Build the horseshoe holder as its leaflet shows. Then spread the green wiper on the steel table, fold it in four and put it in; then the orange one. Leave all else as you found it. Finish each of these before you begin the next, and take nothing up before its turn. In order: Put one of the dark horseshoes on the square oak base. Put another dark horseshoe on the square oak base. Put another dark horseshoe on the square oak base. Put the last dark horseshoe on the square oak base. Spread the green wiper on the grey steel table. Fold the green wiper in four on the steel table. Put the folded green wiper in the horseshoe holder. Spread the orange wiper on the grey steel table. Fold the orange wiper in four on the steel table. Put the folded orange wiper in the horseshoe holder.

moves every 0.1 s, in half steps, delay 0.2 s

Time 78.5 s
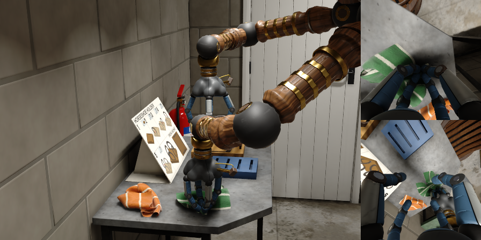C515 R524610629501600501492501400094t500438679i550500679m500551679r449500679e574534718 L515669582500600500527500404010t500514681i514500680m500485680r484499680e543571485

R473522494t500512500i489500500m500488500r512500500 L507472489504508505500
R473520494501496502500t500512500i495500500m500494500r505500500e485504482 L510476480506512506500
R471522495t500512500i496500500m500495500r505500500e485504480 L512482473510516509500
R473520494t500506500r502500500e487508481 L514488468512520511500
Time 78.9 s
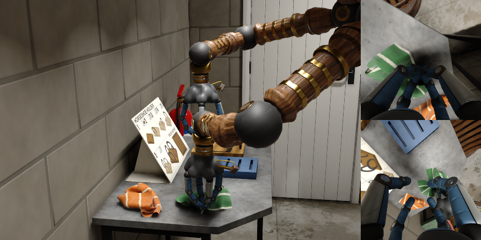C515 R516615627501600500494500400064t500453679i536500679m500537679r463500679e572538715 L516665580498600502525502403007t500512680i510501678m500486680r485498680e543569481

R477518493498498501500t500502499i492500498m500492498r508500498 L516490465512522511500
R480516496t500502500i499500500m500499500r501500500 L516494465512522511500e531482441
R485514499499498503500t500502499i499500499m500498499r502500499 L514494468512520511500e530480445
R487512500t500505499i496500498m500496498r504500498 L512494475509516508500
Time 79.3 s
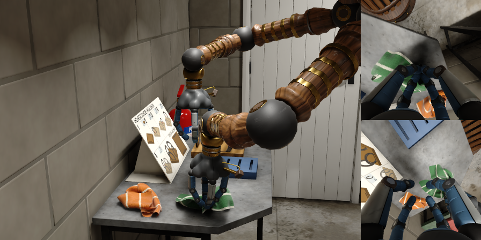C515 R510620626501600500496500400049t500463679i531500679m500532679r468500679e569539711 L518662574491599511510512401007t500512680i510501678m500486680r485498680e549566468

R489510499t500503500i502500500m500501500r498500500 L511494482508512506500
R494504500t500501500i498500500m500498500r502500500
Rt500500501i503500502m500504502r497500502 L503500497
Rt500501500i499500500m500499500r501500500
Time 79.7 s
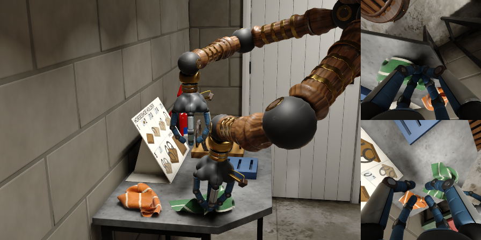C515 R506623626500600500497500400041t500467678i528500677m500528677r472500677e568540709 L520661568487597520496520402006t500512680i510501678m500486680r485498680e556562458

Ri502500501m500503501r497500501
Rt500501500m500502500r498500500
hold
L503498503
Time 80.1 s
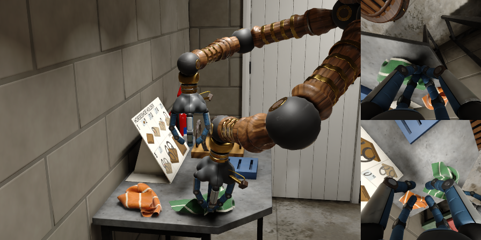C515 R506623626500600500497500400043t500468678i530500678m500530679r470500679e568540709 L520661568487597521496520402006t500512680i510501678m500486680r485498680e556562457

R503498503i501500500
hold
L503498501
hold
hold
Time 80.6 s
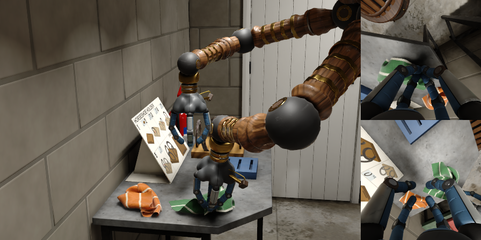C515 R506623626500600500497500400044t500469679i531500679m500532679r468500679e568540710 L520661568487597521496520402006t500512680i510501678m500486680r485498680e556562457

R496514482500508500500
R487532462500520500500
R479548444500530500500
R474556431500536500500e467536427
R474560424501538502500e466536419
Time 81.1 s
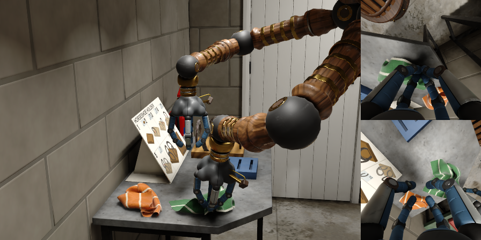C515 R504627622500600500490500401044t500469679i532500679m500532679r468500679e566543705 L520661568487597521496520402006t500512680i510501678m500486680r485498680e556562457

R475562426501540502500e473542416
R476564430501540502500e480544416
R479568439499536503500e486542422
R487572462499522503500e495538442
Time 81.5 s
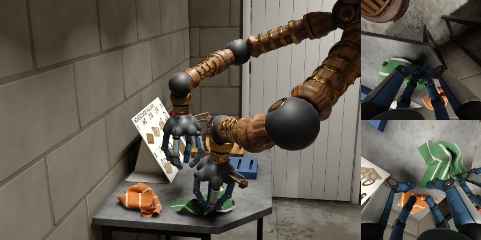C515 R498640606501600500462500408044t500469679i532500679m500532679r468500679e559551688 L520661568487597521496520402006t500512680i510501678m500486680r485498680e556562457

R494572483e504536461
R501568496e507534472
R503562501e509530478
R503546501e507522483
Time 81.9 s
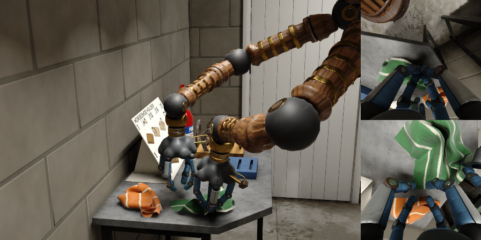C515 R494656596501600500446501416044t500469679i532500679m500532679r468500679e558560675 L520661568487597521496520402006t500512680i510501678m500486680r485498680e556562457

R504530501
R501518502
R503512501
R503506501
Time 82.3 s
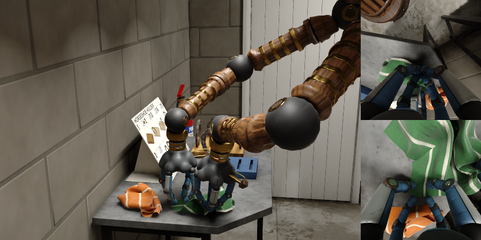C515 R494667596500600500446500416044t500469679i532500679m500532679r468500679e559565672 L520661568487597521496520402006t500512680i510501678m500486680r485498680e556562457

hold
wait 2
R503500501
R503502501
R503502501
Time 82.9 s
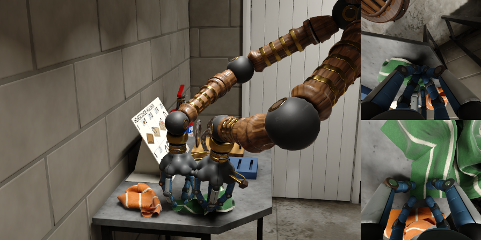C515 R494669596500600500446500416044t500469679i532500679m500532679r468500679e560566671 L520661568487597521496520402006t500512680i510501678m500486680r485498680e556562457

hold
hold
Rt500504500i495500500m500496500r504500500
R503502501
Rt500504500i495500500m500496500r504500500
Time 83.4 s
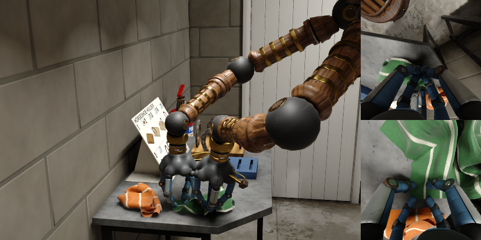C515 R494670596500600500446500416043t500469679i532500679m500532678r469500678e560566671 L520661568487597521496520402006t500512680i510501678m500486680r485498680e556562457

Rt500504500i495500500m500496500r504500500
Rt500504500i495500500m500496500r504500500
Rt500504500i495500500m500496500r504500500
Rt500504500i495500500m500496500r504500500
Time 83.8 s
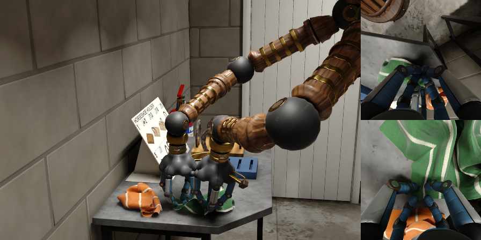C515 R494670596500600500446500416032t500475678i525500679m500526678r474500678e560566671 L520661568487597521496520402006t500512680i510501678m500486680r485498680e556562457

Rt500504500i495500500m500496500r504500500
R503500503t500504501i495500501m500496501r504500501
Rt500504501i495500501m500496501r504500501
Rt500504500i495500500m500496500r504500500
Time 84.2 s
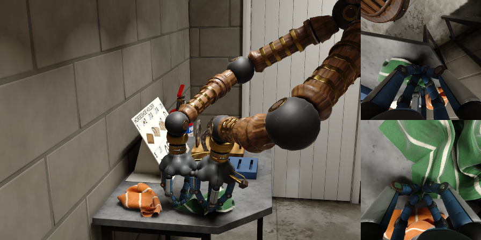C515 R494670596500600500446500416022t500480678i519500679m500521678r479500678e560566671 L520661568487597521496520402006t500512680i510501678m500486680r485498680e556562457

Rt500505500i494500500m500495500r505500500
Rt500505500i494500500m500495500r505500500
Rt500505500i494500500m500495500r505500500
R503502501t500506500i499500499m500494500r505500500
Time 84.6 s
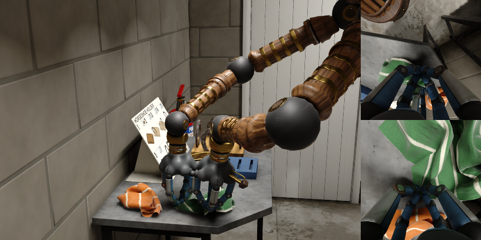C515 R494670596500600500446500416012t500485679i513500679m500517679r484500679e560566671 L520661568487597521496520402006t500512680i510501678m500486680r485498680e556562457

R503500501t500502499m500493499r506500500 L503498501
R503492501m500497498r507500499 L503492501
R503480501t500506497i495499497m500494497r505500497 L503486501
R503470501t500509496i490500495m500490494r509500494 L503484501
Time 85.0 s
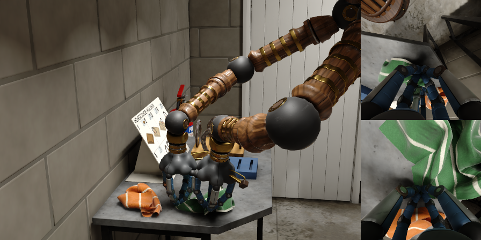C515 R494669596500600500446500416009t500486681i514500680m500515681r486500681e560566671 L520661568487597521496520402006t500512680i510501678m500486680r485498680e556562457

R503470501t500512495i486500493m500486493r513500492 L503486501
R503482503t500512494i484499492m500484491r515499491
R503492501 L503496501
Rm500484491
